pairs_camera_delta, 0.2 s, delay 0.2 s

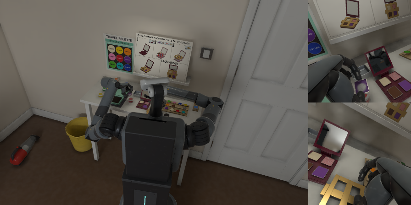R 22 45 1553, -21 71 67, 48 -52 70, 17, tips 18 23 108, 26 69 109, 6 44 74, -13 40 66. L -186 -60 1603, 39 74 55, -38 67 -64, 13, tips 17 -25 108, 26 -65 109, 6 -44 69, -13 -41 60. Base. Camera 1021, 6 -79 -61

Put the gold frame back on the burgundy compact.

R: position x=+37 y=+25 z=-14 rotation rx=-1.1 ry=+7.8 rz=-6.5 grip=+1 thumb thumb_x=+0 thumb_y=+0 thumb_z=+0 index index_x=+0 index_y=+0 index_z=+0 middle middle_x=+0 middle_y=+0 middle_z=+0 ring ring_x=+0 ring_y=+0 ring_z=+0 | L: position x=+0 y=+0 z=+0 grip=-4 thumb thumb_x=+0 thumb_y=-3 thumb_z=-1 index index_x=+0 index_y=+3 index_z=-1 middle middle_x=+0 middle_y=+0 middle_z=+0 ring ring_x=+0 ring_y=+0 ring_z=+0 | base forward=+0 left=+0 turn_left=+0.0
